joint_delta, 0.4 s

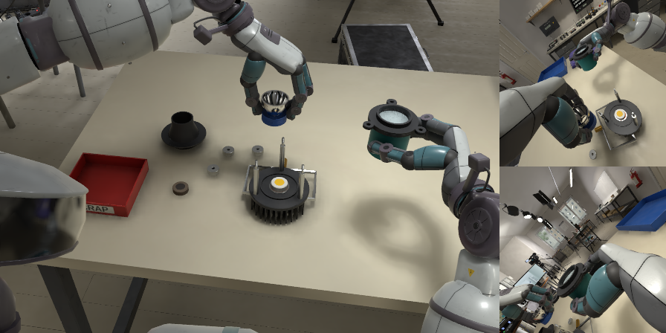R joints 42 27 33 124 -116 65 -118, 684 -424 184, 56 80 -20, 82 -58 0, 58, tips 24 18 153, 30 96 154, 6 96 154. L joints 128 11 -81 74 107 -67 -30, 781 -222 169, 1 0 -100, 1 100 0, 39, tips 21 -28 153, 30 -89 155, 6 -84 153. Torso joints 292. Base. Camera -39 -234 746, 75 5 -66, 7 -100 0

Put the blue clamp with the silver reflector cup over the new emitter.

R501501499500499500501485t504542489i500475495m501484496 L511523492618479529602486t501489498i500511498m500500500 B500500500
